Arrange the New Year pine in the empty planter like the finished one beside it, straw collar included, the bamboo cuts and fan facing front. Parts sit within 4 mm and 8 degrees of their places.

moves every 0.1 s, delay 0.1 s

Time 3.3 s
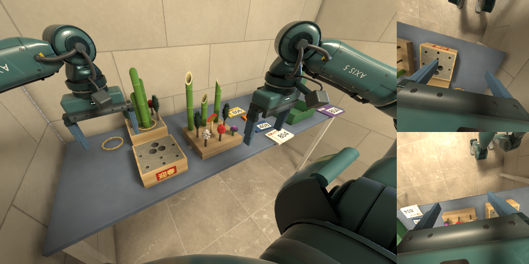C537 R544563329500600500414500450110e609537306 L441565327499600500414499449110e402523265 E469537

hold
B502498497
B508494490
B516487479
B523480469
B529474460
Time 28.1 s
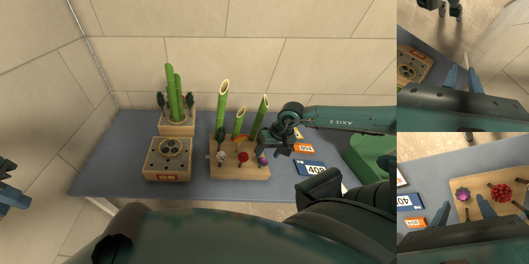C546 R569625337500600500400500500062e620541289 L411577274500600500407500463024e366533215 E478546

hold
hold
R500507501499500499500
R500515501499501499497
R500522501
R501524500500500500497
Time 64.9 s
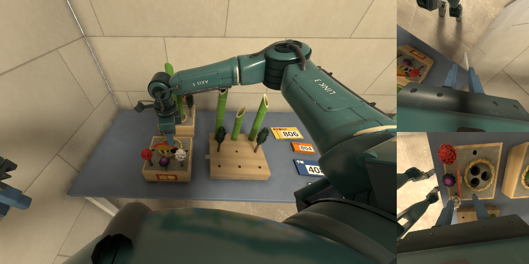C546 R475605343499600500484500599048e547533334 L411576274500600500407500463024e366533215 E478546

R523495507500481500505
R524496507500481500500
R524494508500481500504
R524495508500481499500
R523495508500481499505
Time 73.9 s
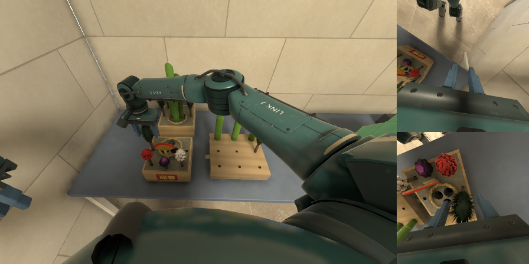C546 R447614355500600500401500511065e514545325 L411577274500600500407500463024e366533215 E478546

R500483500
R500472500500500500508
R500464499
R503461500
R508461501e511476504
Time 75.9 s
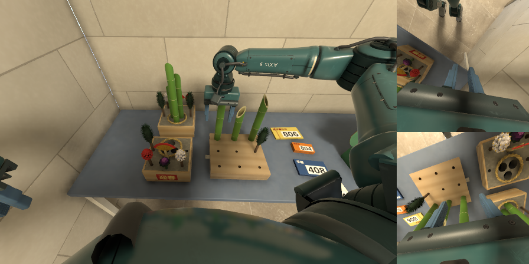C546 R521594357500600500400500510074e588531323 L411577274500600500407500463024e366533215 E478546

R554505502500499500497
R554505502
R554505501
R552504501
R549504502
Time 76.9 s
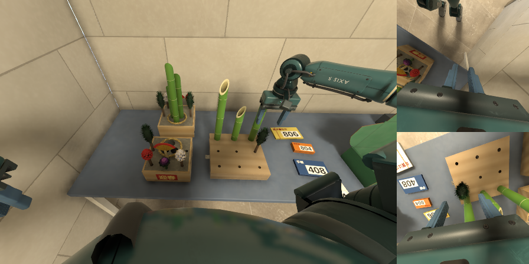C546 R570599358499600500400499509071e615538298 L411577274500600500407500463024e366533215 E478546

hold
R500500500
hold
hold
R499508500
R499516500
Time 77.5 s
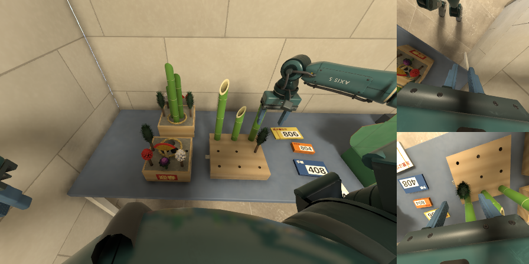C546 R570599358500600500400500509071e615538298 L411577274500600500407500463024e366533215 E478546

R499523500500500499500
R500527500501500499497
R500529500
R500528500500500501496
R500523500e497500505
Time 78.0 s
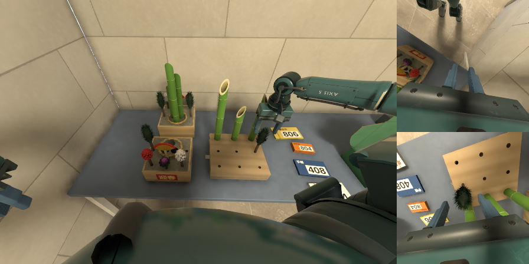C546 R570613358501600500400501509067e614540300 L411577274500600500407500463024e366533215 E478546

R500518500500500500497
R500514500
R500511499
R500506500
hold
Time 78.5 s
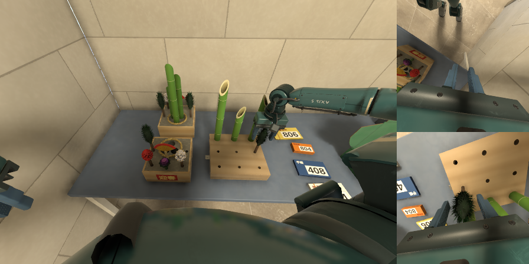C546 R570622358500600500400500509064e613541302 L411577274500600500407500463024e366534215 E478546

hold
R500500500500500500497
hold
R500500500500500500497
hold
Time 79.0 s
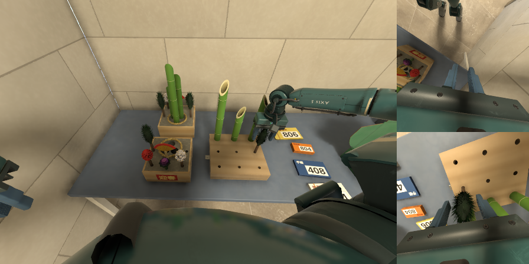C546 R570622358500600500400500509058e613541302 L411577274500600500407500463024e366534215 E478546

R500499500500500500497
hold
R500500500500500500497
hold
hold
R500500500500500500496
R500500500500500500508
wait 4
R500489500
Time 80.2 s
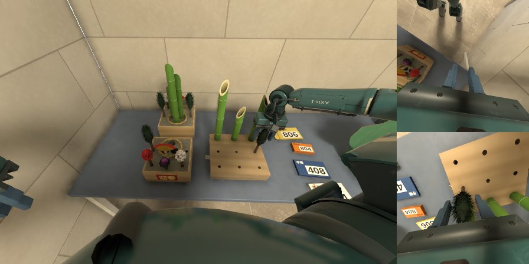C546 R570622358501600500400501509055e613541302 L411577274500600500407500463024e366534215 E478546

R500477500
R499469500
R495468500
R478475498
R460483497
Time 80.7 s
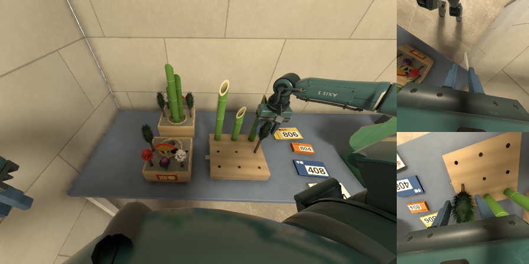C546 R569611358500600500400500509056e614540300 L411577274500600500407500463024e366534215 E478546

R449488497e480493526 Le501500500
R447490497e475490528
R447490496
R447492495
R446493496
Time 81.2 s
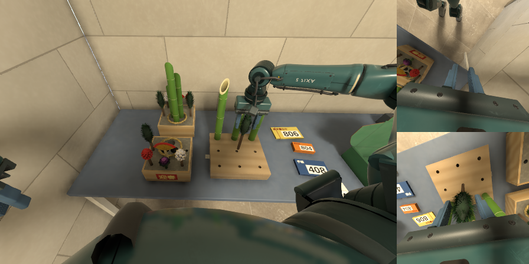C546 R544602356501600500400501509055e603535313 L411576274500600500407500463024e366532215 E478546

R446494497
R446495497500501501500
R447496496
R447495497
R446495497e454494517
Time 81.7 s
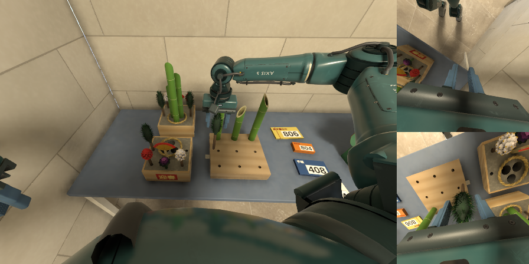C546 R514599355500600500401500510055e583533326 L411576274500600500407500463024e366532215 E478546

R449495497
R454495497
R465498497
R477501498
R489502500
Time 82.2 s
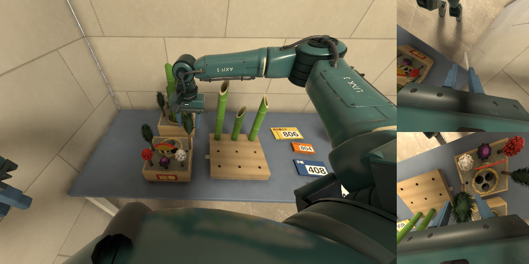C546 R489598353500600500401500510055e561532333 L411577274500600500407500463024e366533215 E478546

hold
R500500500
hold
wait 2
R500504503
R500508505499501499500
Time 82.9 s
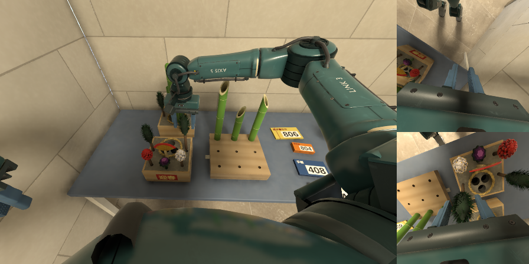C546 R486598353500600500401500510055e558532333 L411577274500600500407500463024e366533215 E478546

R499510504
R499509501500500500500
R500509500
R501509500
R500513500
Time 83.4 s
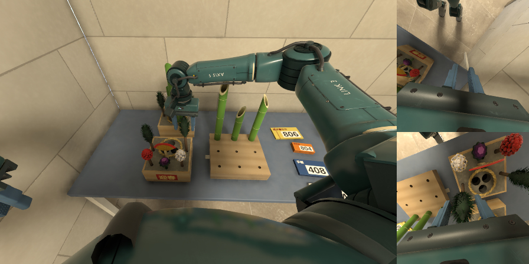C546 R486603354500600500401500511055e557535334 L411577274500600500407500463024e366533215 E478546

R500517500
R500519499
R500518500
R500514500
R500509500
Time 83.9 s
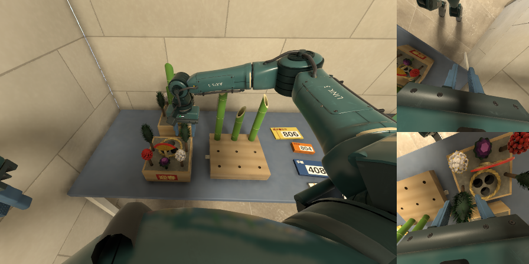C546 R486611354500600500401500511055e556539334 L411577274500600500407500463024e366533215 E478546

R500504500
hold
hold
R500501500500500500510
hold
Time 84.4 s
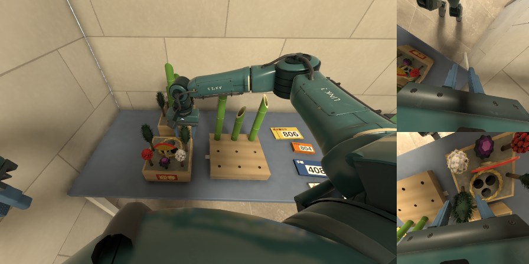C546 R486614354500600500401500511055e556540334 L411577274500600500407500463024e366533215 E478546

hold
hold
R500494500500500500514
R500484500
R500474500500500500508
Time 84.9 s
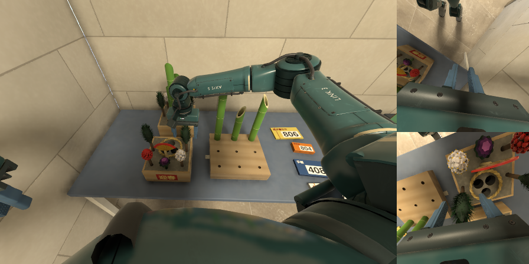C546 R486612354500600500401500511078e556540334 L411577274500600500407500463024e366533215 E478546

R500467500
R501463500e502480499
R503462500e504479498
R513466502500501500497
R530474506500503500500
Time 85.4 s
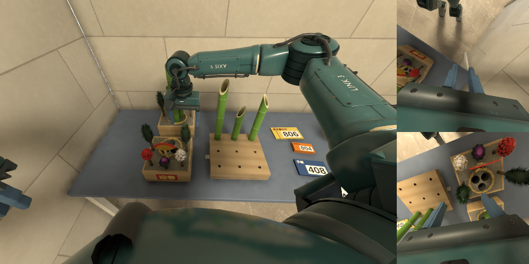C546 R487594354500600500401500511082e558531333 L411576274500600500407500463024e366532215 E478546

R543480509500504500500
R547483512500504500497
R546485512499504500500
R548486511499505499497
R549489509500505499500
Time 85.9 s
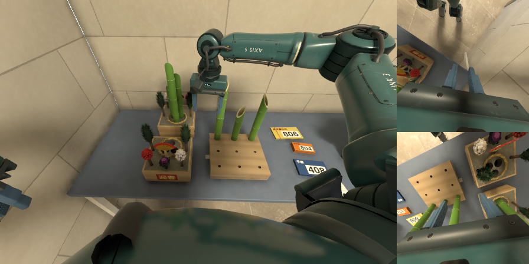C546 R510583359500600499402500518073e576527328 L411576274500600500407500463024e366533215 E478546

R550492507500505500497e536500482
R550496506500505500500e535500480
R550500508500505500497
R548504513500504500500
R544509520500505499497
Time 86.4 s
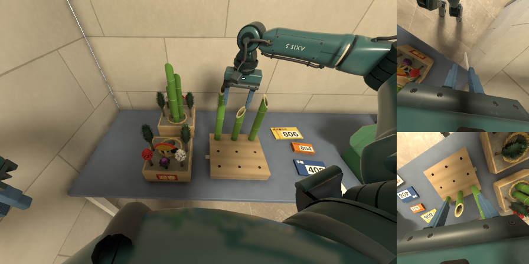C546 R537581364499600500404500527067e595528319 L411577274500600500407500463024e366533215 E478546

R533514527500505499500
R519517533500504500497
R506516532500503500500
R498514524501502499497
R495509514
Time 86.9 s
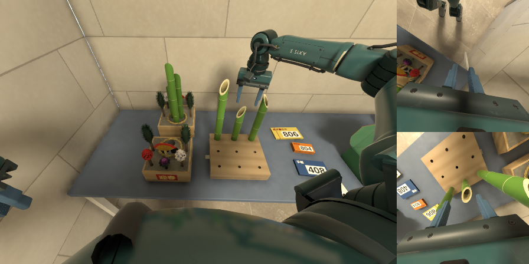C546 R549589378500600499406500534058e596532318 L411577274500600500407500463024e366533215 E478546

R497504505500500500497
hold
R500500500500500500497
hold
hold
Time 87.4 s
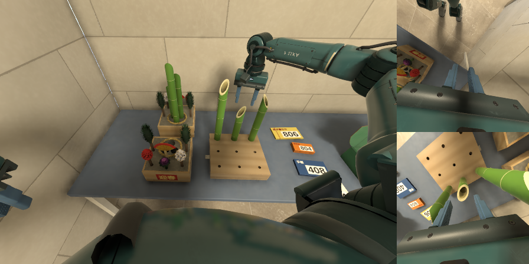C546 R548590380500600499406500534052e593532320 L411577274500600500407500463024e366533215 E478546

R498508498501500500500
R497517498501500500496
R497525498
R498528499500500500497
R499530499e498505501
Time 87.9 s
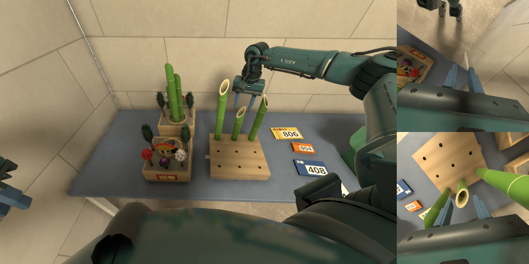C546 R547598380500600500406500534045e593535321 L411577274500600500407500463024e366533215 E478546

R500529500
R500525500
R501521500500500500496
R500516500
R500512500
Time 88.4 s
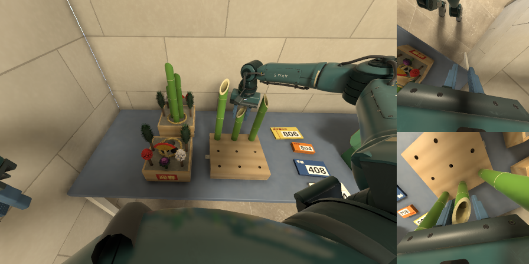C546 R547612380500600500406500534041e592538322 L411576274500600500407500463024e366532215 E478546

R500506500
hold
hold
R500500500500500500496
hold
R500500500500500500496
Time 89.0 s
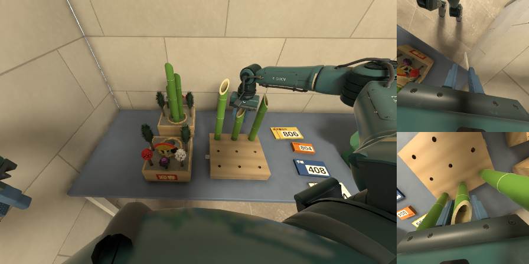C546 R547614380500600500406500534038e592539322 L411576274500600500407500463024e366532215 E478546

hold
R500500500500500501496
hold
R500500500500500500496
hold
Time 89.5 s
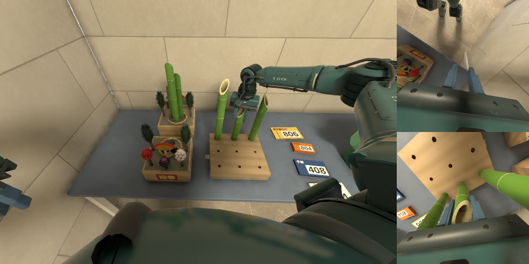C546 R547614380500600500406500534033e592539322 L411576274500600500407500463024e366532215 E478546

hold
hold
R500489500
R500478500
R500469500
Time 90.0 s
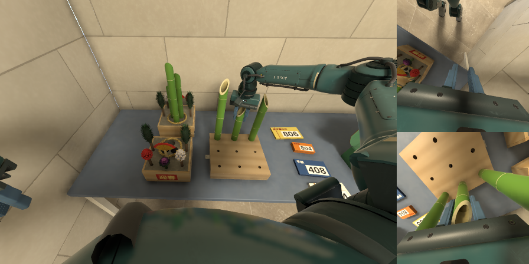C546 R547611380500600500406500534033e592539322 L411576274500600500407500463024e366532215 E478546

R500465499500499500500
R503460493500494500500
R503457486500489500500
R496458478500485500500
R484462475500482500500
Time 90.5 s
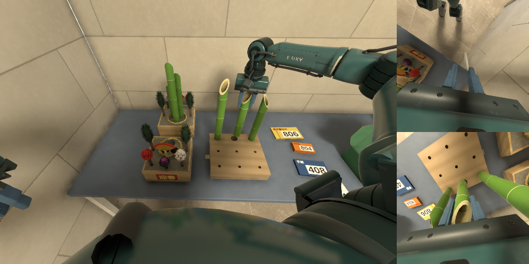C546 R548591376500600501403500524033e596533318 L411576274500600500407500463024e366532215 E478546

R468473479500481500500e492486504
R455484486499482499500
R449492493499482499500
R447498498500482500500
R447501501500481501500
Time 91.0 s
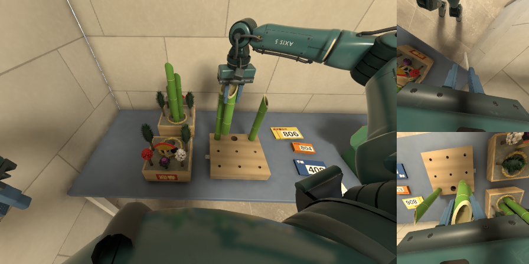C546 R527580368501600500401501489033e590527322 L411576274500600500407500463024e366532215 E478546

R447503503500481501500
R447504504500482500500
R446505504501482500500
R447506502501482500500
R447506500500482500500e452501506
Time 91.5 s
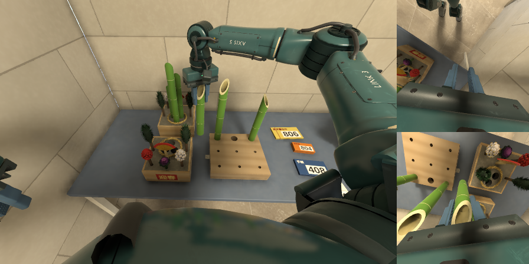C546 R499582369500600500410500456033e566527331 L411576274500600500407500463024e366532215 E478546

R448506495500481500500e453501503
R450506489501481501500e458503501
R461506478501483501500e474501499
R473505470500485500500e485502499
R487505471500490500500e497502500
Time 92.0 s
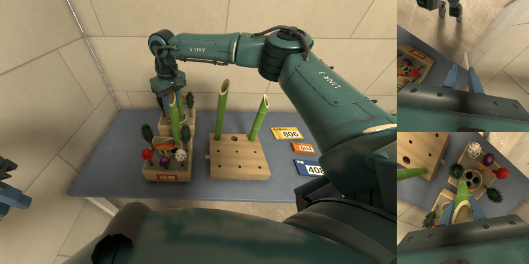C546 R474586362500600500430500429033e544528333 L411577274500600500407500463024e366533215 E478546

R496505478500495500500e505501500
R501503489e505498500
R501501496499499500500e502499500
hold
hold
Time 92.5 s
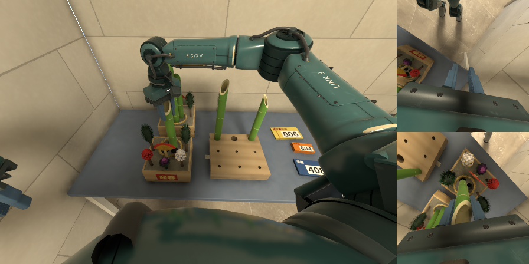C546 R472588355500600500435500424033e544528333 L411577274500600500407500463024e366533215 E478546

hold
R500504500
R500509500
R500512500
R500512499
R500511499
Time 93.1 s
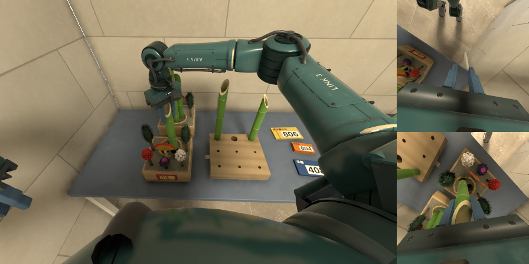C546 R472591355500600500435500424033e544530333 L411577274500600500407500463024e366533215 E478546

R500509500
R500508500
R500509500
R500513500
R500516500
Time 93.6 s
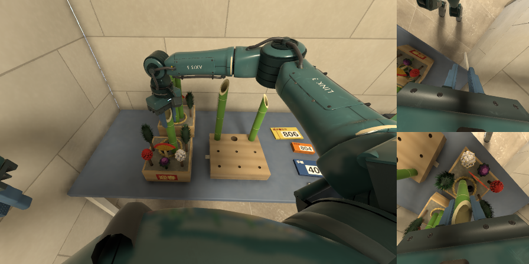C546 R472596355500600500435500424033e543533334 L411577274500600500407500463024e366533215 E478546

R500518500
R500518500500501501500
R500515500
R500510500500500500500
hold
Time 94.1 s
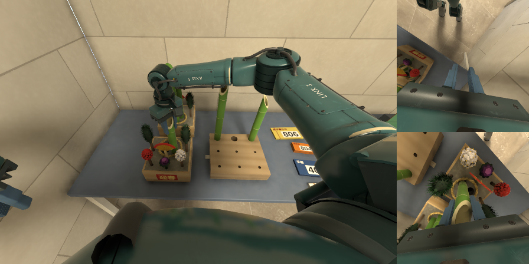C546 R472605355499600500435499424033e543538334 L411577274500600500407500463024e366533215 E478546

hold
hold
R500501500500500500510
hold
hold
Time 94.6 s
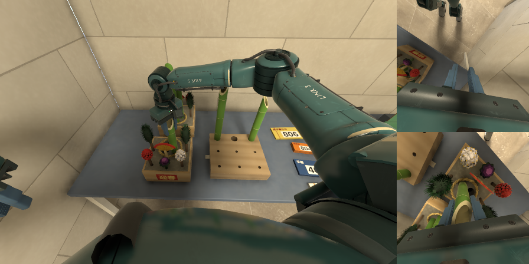C546 R472606355500600500435500424039e543538334 L411577274500600500407500463024e366533215 E478546

hold
R500494500500500500515
R500483500
R500472500500500500507
R500465500
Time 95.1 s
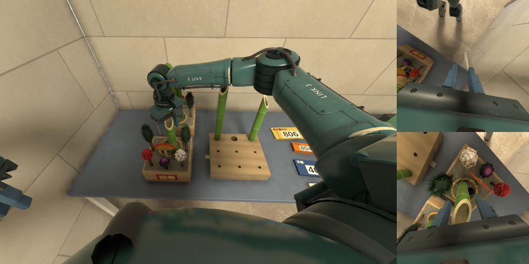C546 R471603355500600500435500424058e543537334 L411577274500600500407500463024e366533215 E478546

R502461501
R506461501500501500500
R515467502500505500500
R527477503500512500500
R536486505499517500500
